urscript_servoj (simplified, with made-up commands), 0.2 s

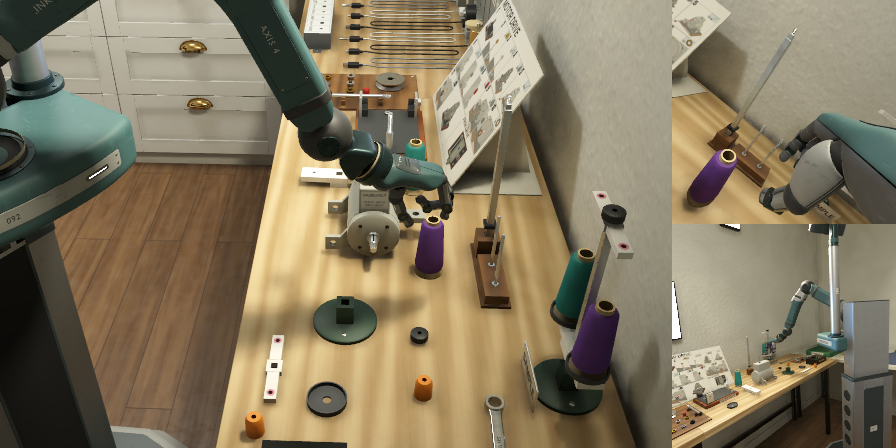R joints -44 47 108 -26 9, 491 442 168, 11 24 -97, 78 58 23, 26, tips 15 19 125, 15 74 125, 6 44 74. Torso joints 762. Base. Camera 917 -400 848, -46 65 -60, 81 58 0
servoj([-0.7648, 0.8246, 1.8900, -0.4589, 0.1565])
rq_move(187)
set_thumb([0.015, 0.019, 0.125])
set_index([0.015, 0.074, 0.125])
set_middle([0.006, 0.044, 0.074])
set_torso([0.762])
set_base([0.000, 0.000, 0.0000])

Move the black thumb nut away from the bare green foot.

servoj([-0.7261, 0.8423, 1.9549, -0.6028, -0.0204])
rq_move(195)
set_thumb([0.015, 0.020, 0.125])
set_index([0.015, 0.073, 0.125])
set_base([0.000, 0.000, -0.0003])
